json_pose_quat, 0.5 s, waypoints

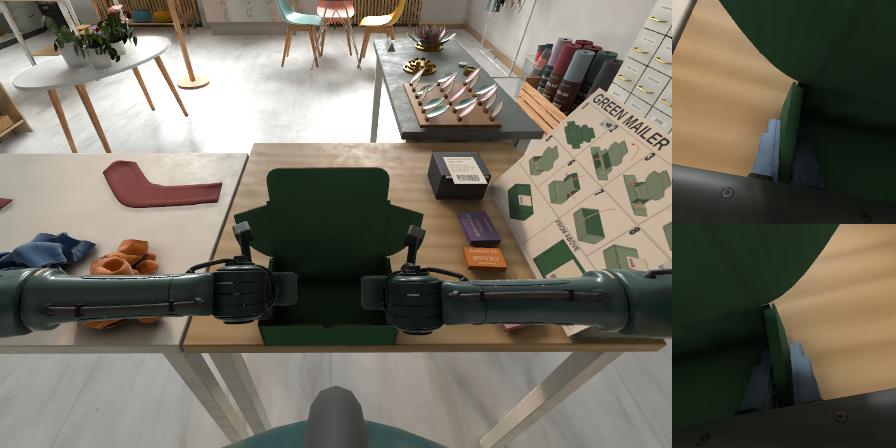R 474 -95 37, 67 0 -75, 1 -100 0, 14. L 475 116 35, 62 0 -78, 1 -100 0, 9. Base. Head 0 43. Camera 111 0 529, 73 0 -68, 0 -100 0
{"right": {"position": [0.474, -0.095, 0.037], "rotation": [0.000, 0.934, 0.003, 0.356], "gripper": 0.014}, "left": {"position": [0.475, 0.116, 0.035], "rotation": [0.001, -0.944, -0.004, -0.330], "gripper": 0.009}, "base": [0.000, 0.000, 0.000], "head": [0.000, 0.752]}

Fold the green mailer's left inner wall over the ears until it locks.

{"right": {"position": [0.475, -0.095, 0.036], "rotation": [0.000, 0.935, 0.003, 0.356]}, "left": {"position": [0.474, 0.117, 0.007], "rotation": [0.002, -0.933, -0.002, -0.360], "gripper": 0.024}}
